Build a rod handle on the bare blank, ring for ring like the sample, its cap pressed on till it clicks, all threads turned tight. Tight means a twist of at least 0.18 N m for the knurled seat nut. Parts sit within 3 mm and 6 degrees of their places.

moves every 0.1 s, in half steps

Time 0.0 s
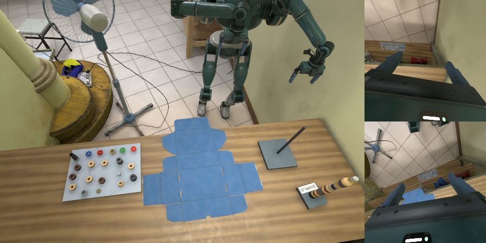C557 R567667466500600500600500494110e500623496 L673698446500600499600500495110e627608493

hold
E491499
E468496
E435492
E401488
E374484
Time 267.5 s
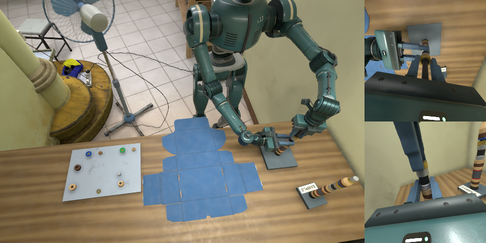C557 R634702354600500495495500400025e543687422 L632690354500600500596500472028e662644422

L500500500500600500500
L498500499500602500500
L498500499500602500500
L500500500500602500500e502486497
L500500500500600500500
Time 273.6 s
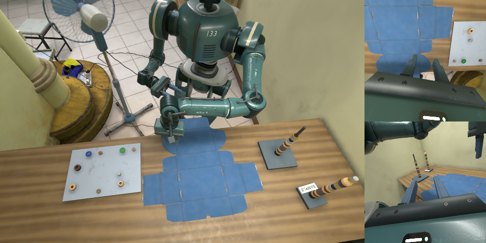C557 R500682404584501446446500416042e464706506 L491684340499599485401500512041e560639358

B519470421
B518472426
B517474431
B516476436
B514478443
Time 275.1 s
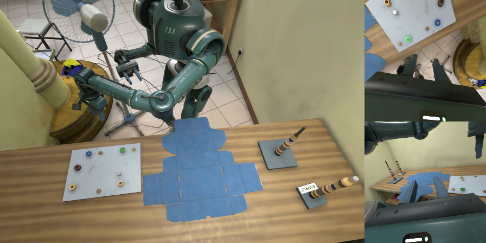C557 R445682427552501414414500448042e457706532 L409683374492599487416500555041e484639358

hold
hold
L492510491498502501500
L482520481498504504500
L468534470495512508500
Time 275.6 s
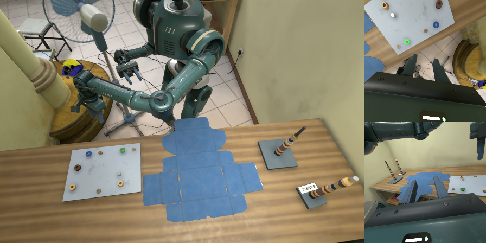C557 R445682428552501414414500448042e457706532 L406686371490599486418499557041e484639358

L459544462491520512500
L458550460487524517500
L459550462484524521500
L463548464481522523500
L465544467479520524500
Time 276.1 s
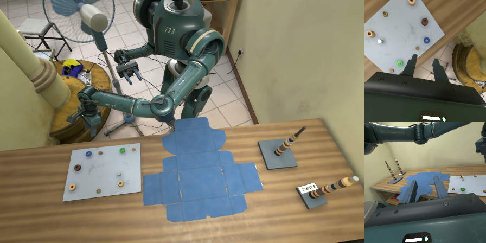C557 R445682427552501414414500448042e457706532 L396699361471593477431496572041e485645359

L468544473479518524500
L471542478477516525500
L472542480476514526500
L472546480479514527500
L471554478479514527500
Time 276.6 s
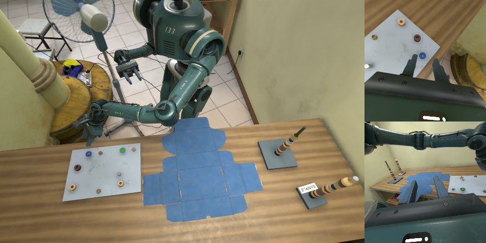C557 R445682428552501414414500448042e457706532 L389709356450580466442498581041e488653358

L471560478479512527500
L471566482481510523500
L475568485487508517500
L482558490493506511500
L487540494
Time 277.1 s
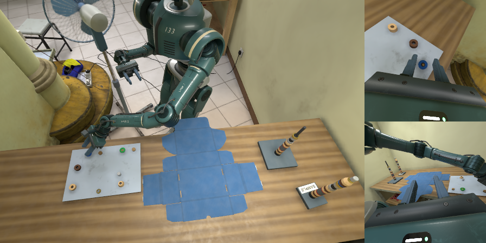C557 R445682427552501414414500448042e457706532 L382727351434565461449500586041e488664364

L494520497
hold
hold
hold
L499516498
L499532498
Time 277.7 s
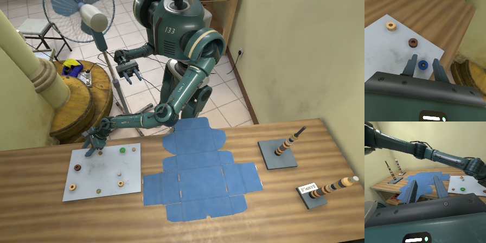C557 R445682428552501414414500448042e457706532 L381729350434564461449500586041e487666366

L500536500
L500526500
L500516500
hold
hold
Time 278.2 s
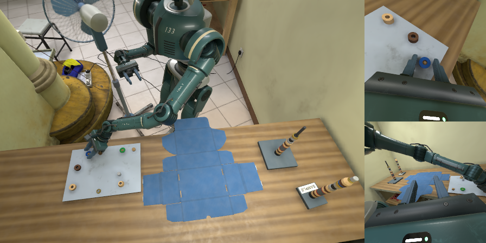C557 R445682427552501414414500448042e457706532 L381735350434564461449500586041e486669369

L500498500500500500482
hold
hold
hold
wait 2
L500498500500500500495
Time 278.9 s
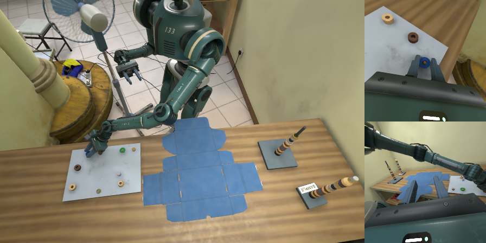C557 R445682427552501414414500448042e457706532 L381735350434564461449500586027e486669368

L500486500
L502470499500498500500
L505446497498492504500
L511426496496486505500
L521410492495480508500
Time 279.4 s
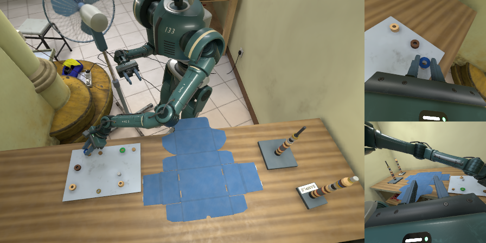C557 R445682427552501414414500448042e457706532 L382725350435562457445500583027e488666364

L531402489493476509500
L540404488496472505500e519466470
L544406488498470501500e513460474
L548408490502472496500
L549412492506476494500
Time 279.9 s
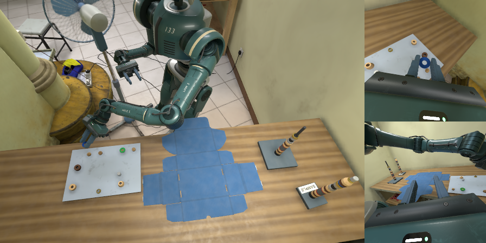C557 R445681428552500414414500448042e457706532 L393700347445559441427500568027e493657356

L549420492508480493500
L543430493508484493500
L531446493
L520466495
L511484498
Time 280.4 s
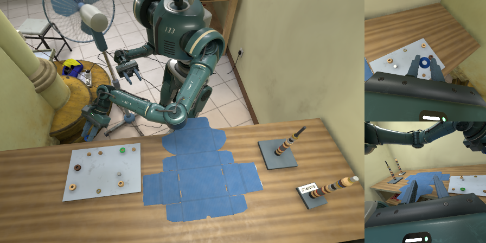C557 R445682428552500414414500448042e457706532 L402683346454564438420500560027e497649352

hold
hold
hold
B499501503
B495503510
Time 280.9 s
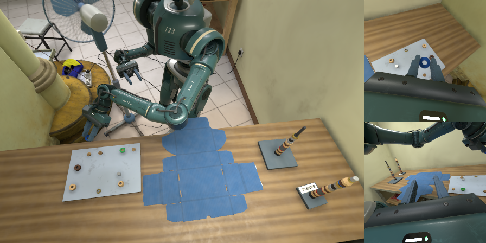C557 R445682427552500415415500448042e457706532 L404683346455564438419500559027e498649352

B489505520
L502498499 B482508532
B476510542
B471513552
B467514560
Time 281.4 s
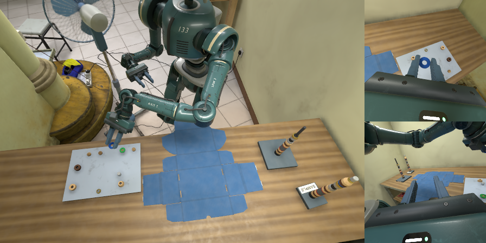C557 R464682422564500423423500436042e460706529 L435683336464564432412500547027e523649355

B463516567
B459517573
B457517577
B455518581
B455518582
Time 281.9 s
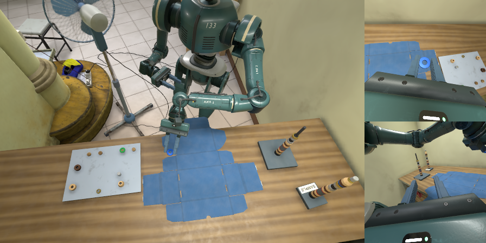C557 R503682421583500444444500417042e469706522 L498683330484564425402500521027e576649372

B455518582
B456517579
B457517577
B460517572
B464516566
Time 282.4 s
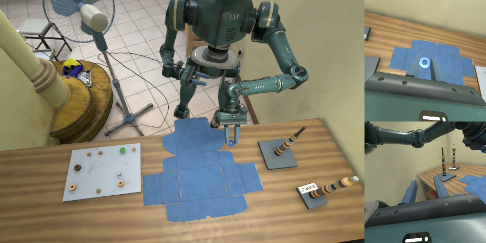C557 R540681431595501469469500405042e480706519 L561682342505564423400500493027e625649405

B468514558
B473511549
B478509540
B484507530
B490505519
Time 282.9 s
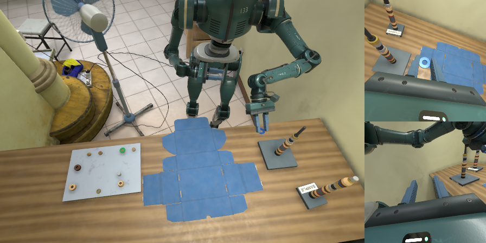C557 R559681441599501484484500401042e487706518 L593682356517564425402500478027e649649431

hold
hold
hold
hold
hold
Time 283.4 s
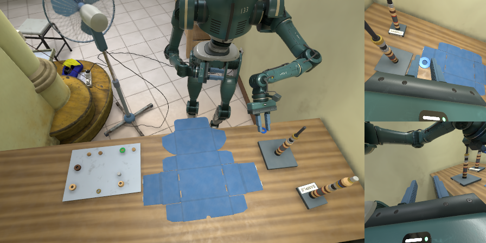C557 R559682441599501484484500401042e487706518 L594682356517564425403500477027e651649432

hold
hold
L513490500
L528478499
L548462496
L563450495
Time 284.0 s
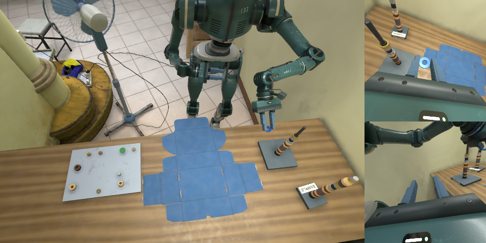C557 R559682441599501484484500401042e487706518 L600678356518564425403500477027e655647434

L577442493
L586440492
L591442489
L591450483
L585474475
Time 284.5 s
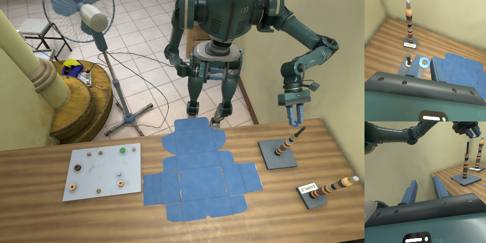C557 R559682441599501484484500401042e487706518 L622663353517564425403500477027e669640442

L575498469500502500500
L547516474
L524524481
L506518489
hold
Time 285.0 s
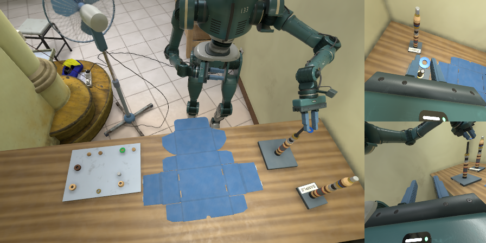C557 R559682441599501484484500401042e487706518 L633666347517564425402500478027e672640445

hold
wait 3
L498500499
hold
hold
hold
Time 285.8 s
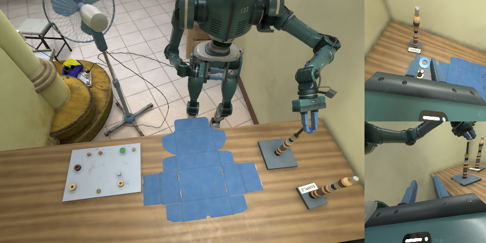C557 R559682441599501484484500401042e487706518 L633666347517564425402500478027e672640445

L499500510
L498502518
L496502522
L496502522
L499502515
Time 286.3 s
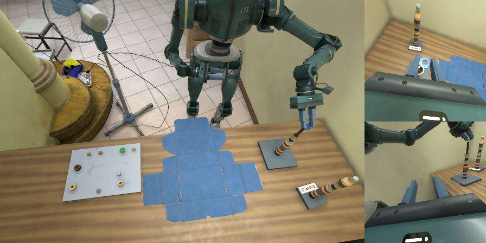C557 R559682441599501484484500401042e487706518 L632666352517564425402500478027e674641447

L500504506
L499508502
L500510500
L500514500
L500518500
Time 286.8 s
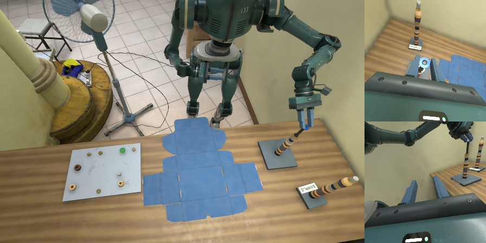C557 R559682441599501484484500401042e487706518 L632669352517564425402500478027e674641447

L500530500
L500542500
L500558500
L500566500
L500554500
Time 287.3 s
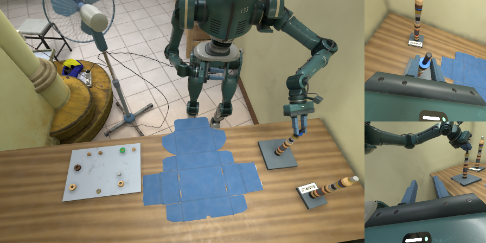C557 R559682441599501484484500401042e487706518 L632682352517564425402500478027e674646448

L500534500
L498514499
hold
L500500500
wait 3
L500500500500500500512
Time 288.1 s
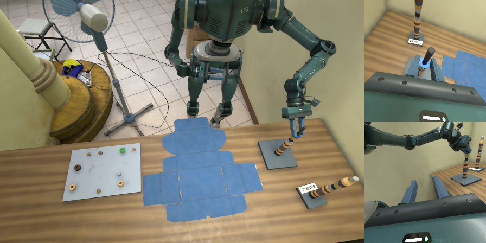C557 R559682441599501484484500401042e487706518 L632685352517564425402500478027e674648448

hold
hold
hold
L497496508
L495490521
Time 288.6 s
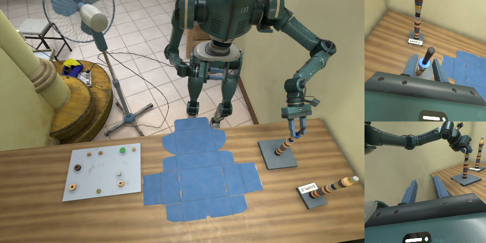C557 R559682441599501484484500401042e487706518 L632685353517564425402500478039e674648449

L486482540498502499500
L471474558496508499500
L447478554496518499503e516488514
L419490531496528499500
L401506503500530500500
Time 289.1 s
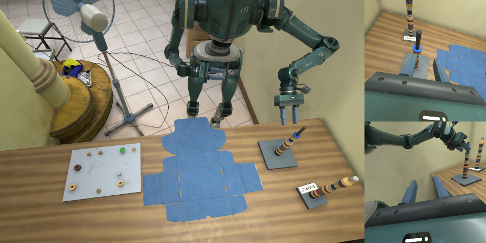C557 R559681441599501484484500401042e487706518 L621680364508562422400500490042e677646451

L401516486504526501500
L419518482506518500500
L444514485504510499500
L468508489
L487504495
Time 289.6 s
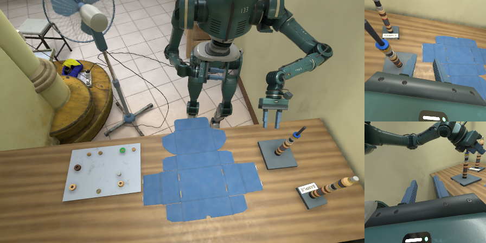C557 R559682441599501484484500401042e487706518 L602684360497564424400500504042e667649443

hold
hold
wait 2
L502500501
hold
hold
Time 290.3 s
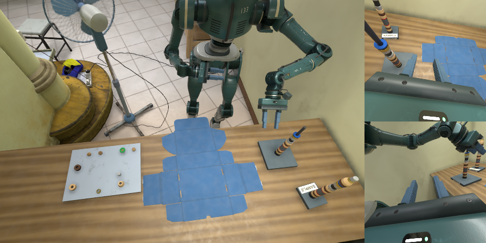C557 R559682441599501484484500401042e487706518 L602684361497564423400500504042e667649443

hold
B502499497
B506497490
B513493480
B520489469
B527485458
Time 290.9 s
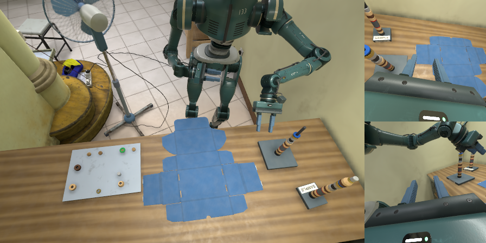C557 R553681437598501479479500402042e484706517 L591684354493564424400500510042e661649433

B533481449
B538478441
B542475433
B545473427
B548471423
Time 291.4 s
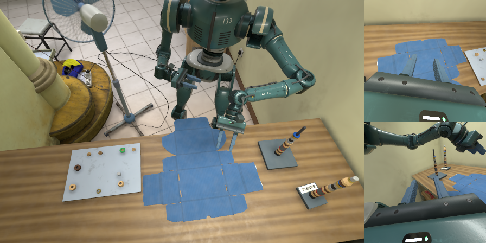C557 R521682422591501458458500409042e473706516 L541684333476564427405500531042e626649394

B550470420
B551469418
B551469418
B549470420
B548471422
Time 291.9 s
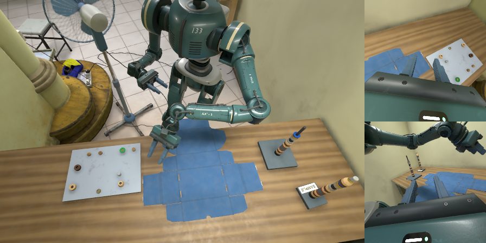C557 R476682414574501433433500426042e458706518 L468684323456564438419500558042e568649356

B545473427
B542475433
B537478440
B532481448
B527485457
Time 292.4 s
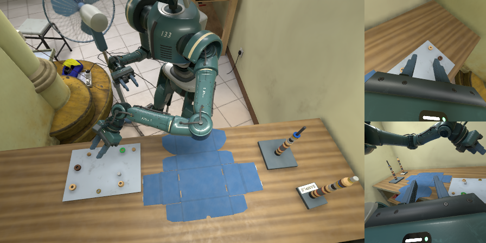C557 R440682417556501417417500444042e446706523 L411684331442564450434500576042e515649340

B521489468
B514493479
B507497490
hold
hold
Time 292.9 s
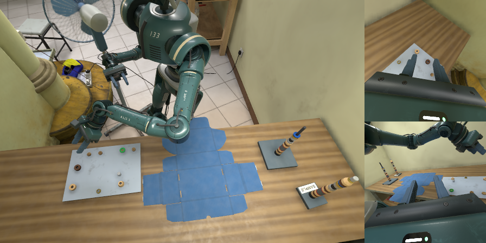C557 R429682420551500414414500449042e443706524 L395684335439564454440500580042e499649337

hold
hold
L493514500
L483532499502500499500
L470558497505500492500
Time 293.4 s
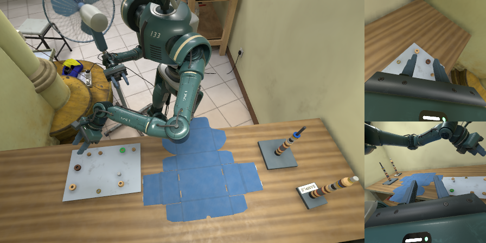C557 R430682420551501414414500449042e443706524 L393687335439565454440500580042e498650338

L460578499507502489500
L454592497511504487500
L451598497511504487500
L451600497
L450600495499504503500
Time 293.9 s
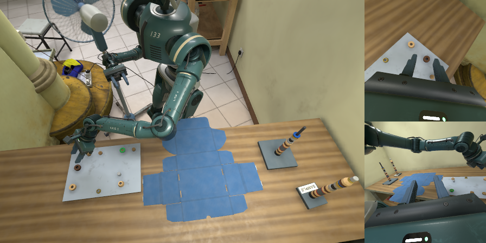C557 R430682420551501414414500449042e443706524 L381711334445574460441500581042e484658345

L454592493493504511500
L460580492489504516500
L471562494490502515500
L482542494495500510500
L491520496496500505500
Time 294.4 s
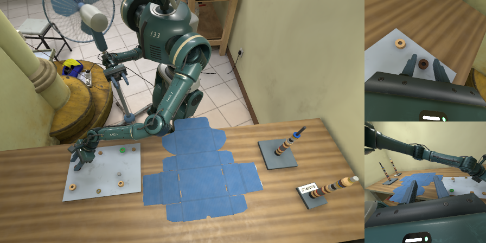C557 R429682420551501414414500449042e443706524 L372729332437565457443500582042e477669354

hold
hold
hold
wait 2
L502498499
hold
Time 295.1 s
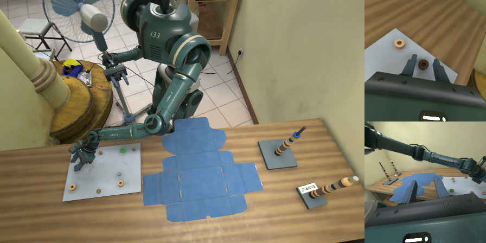C557 R429682420551501414414500449042e443706524 L372730332437564457443500582042e477669355

hold
hold
L500514500
L497528499
L498532501
L498524501
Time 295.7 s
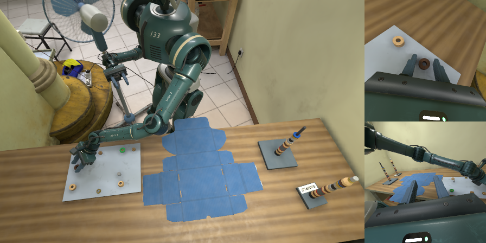C557 R429682420551501414414500449042e443706524 L372734332437564456443500582042e476671357

L501514502
hold
L500500500
L500500500500500500480
hold
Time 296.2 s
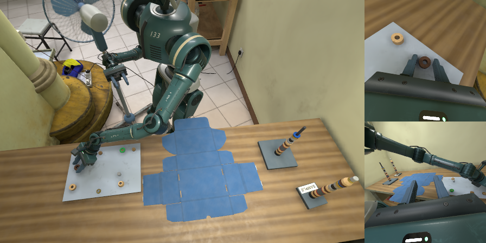C557 R430682420551501414414500449042e443706524 L372736332437564456443500582036e475672358

L500500500
hold
L500498500
L500486500500500500494
L502468499
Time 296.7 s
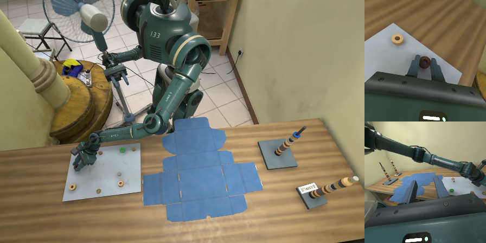C557 R429682420551501414414500449042e443706524 L372734332437564456443500582027e476671357

L503444498499498503500
L510426497498496504500
L516412495495492508500
L525404494494488509500
L532402495495486508500
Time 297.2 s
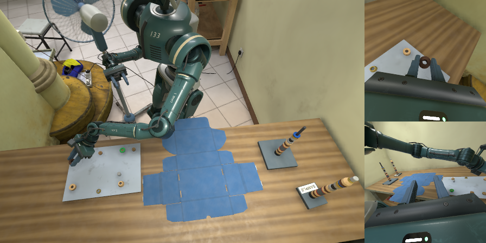C557 R429682420551500414414500449042e443706524 L376713331437559450438500579027e483665349

L537402492496486505500
L544406492500486500500
L547410493502486496500
L550412493506488494500
L552414494508488493500
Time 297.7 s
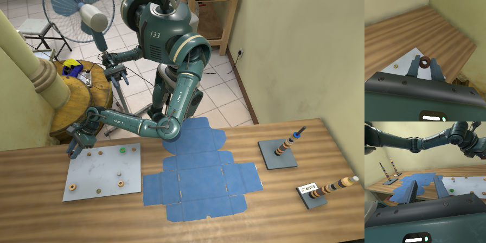C557 R429682420551500414414500449042e443706524 L388688330443561444429499571027e491656342

L551422495506490494500
L542432496504494495500
L530450496502496496500
L521466496
L511484498
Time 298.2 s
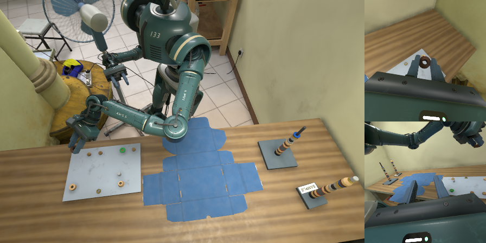C557 R429682420551500414414500449042e443706524 L397674329448564443426500567027e497649338

hold
hold
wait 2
L500500500 B498501503
B493503510
B487506520
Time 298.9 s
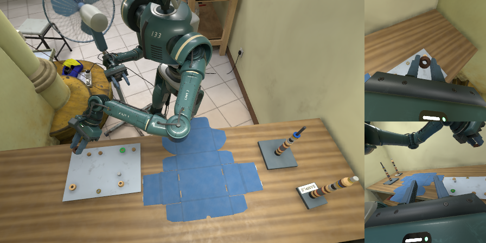C557 R432682419552500415415500448042e444706524 L401675328449564442425500566027e499648338

B480510531
B473513541
B466516550
B460517559
B455519567
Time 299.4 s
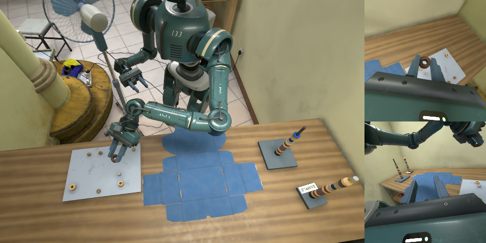C557 R459682414566501425425500434042e451706520 L445674319460564434415500552027e535648345

B452520573
B449522577
B447523579
B445523582
B445523583
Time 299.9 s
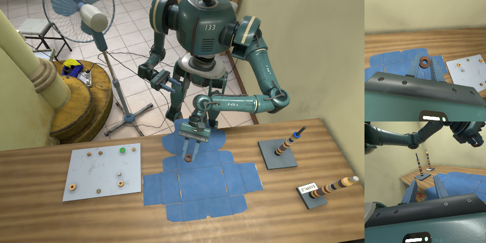C557 R503682417585501447447500415042e465706516 L517674321480564426403500526027e595648372

B445522582
B448522578
B451521574
B454519569
B459517562
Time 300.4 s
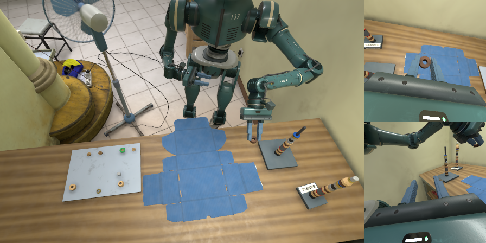C557 R543682431596501472472500404042e479706516 L582674343501564423400500498027e644648414

B464516554
B471514545
B477511535
B484508524
B491504514
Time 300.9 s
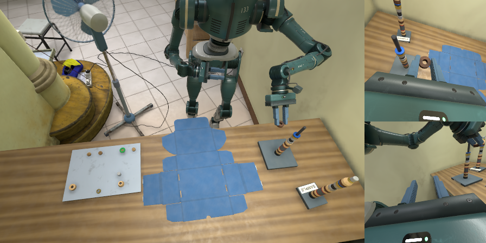C557 R560681442599501485485500401042e487706518 L610674359511564424401500485027e666648442

hold
L499502497503500499500
hold
L500498500500500500500
hold
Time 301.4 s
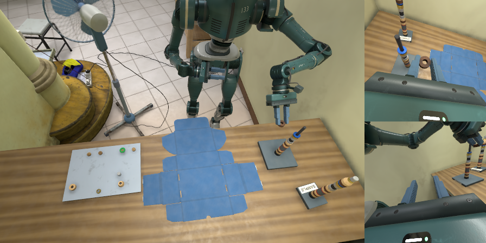C557 R560682442599501486486500401042e487706518 L611674360512564424401500485027e666648443

hold
hold
L513490499
L529478498500498500500
L548460492500496500500
L565452486500496500500
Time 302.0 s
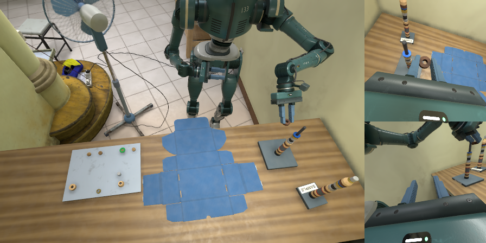C557 R561682442599501486486500401042e487706518 L617670359513564424401500483027e669646445

L577456477500494500500
L574470472500492500500
L551494472500494500500
L527512478500496500500
L509516488
